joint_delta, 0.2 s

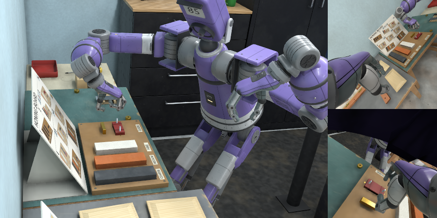R joints 117 53 -86 100 124 -99 -100, 410 -193 101, 0 0 -100, -87 50 0, 26, tips 16 19 109, 16 76 112, 6 44 73, -10 40 64. L joints 112 75 -32 92 110 -106 -23, 423 382 340, 0 0 -100, -65 76 0, 30, tips 15 -24 124, 21 -69 126, 4 -69 125, -12 -70 122. Torso joints 366. Base. Camera 1307 870 834, -67 -59 -45, -69 71 9

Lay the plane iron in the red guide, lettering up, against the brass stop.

R501502500506500502504502t500499500i500500499m500499500r500500501 L499504502502504501499501t500500500i500500500m500500500r500500500 B481508464
